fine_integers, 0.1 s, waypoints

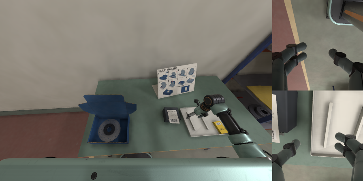R 403 -443 920, 0 0 -100, 19 -98 0, 71, tips 0 -44 146, 12 43 147, -12 43 147. L -144 285 702, -24 0 -97, 0 -100 0, 44, tips 0 31 145, 12 -30 147, -12 -30 147. Base. Head 0 52. Camera 126 -2 1596, 62 0 -78, 0 -100 0
40318,-44330,91967,-31258,-3066,4,7051,0,-4447,14589,1151,4313,14677,-1152,4316,14680,-14447,28456,70169,-31140,-29,3809,4434,0,3129,14537,1151,-3013,14653,-1152,-3018,14686,0,0,0,-3,8996

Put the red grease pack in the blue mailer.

40362,-44351,91938,-31281,-3019,-33,7116,0,-4423,14589,1152,4350,14678,-1152,4353,14681,-14485,28486,70142,-31148,-29,3801,4380,0,3135,14534,1152,-3021,14648,-1152,-2953,14679,5278,-6355,-5,-22,8994
